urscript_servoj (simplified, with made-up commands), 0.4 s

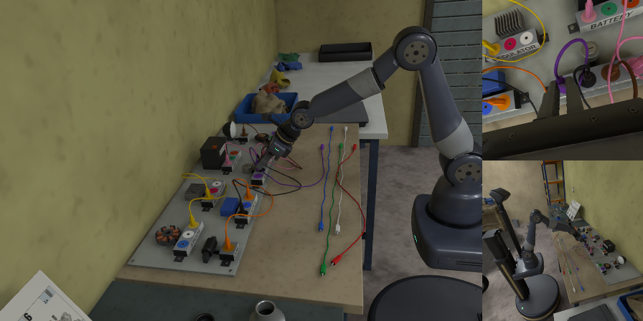R joints 0 31 86 1 23 0, 650 -2 75, 64 0 -76, -1 -100 -1, 12. Torso joints 392. Base. Camera 372 1089 684, 26 -85 -46, -96 -24 -11
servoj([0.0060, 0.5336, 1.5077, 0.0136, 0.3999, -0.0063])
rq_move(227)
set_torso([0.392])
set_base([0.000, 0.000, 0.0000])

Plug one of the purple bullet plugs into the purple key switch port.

servoj([0.0039, 0.5601, 1.5151, 0.0112, 0.3664, -0.0023])
rq_move(254)
set_base([0.000, 0.000, 0.0003])
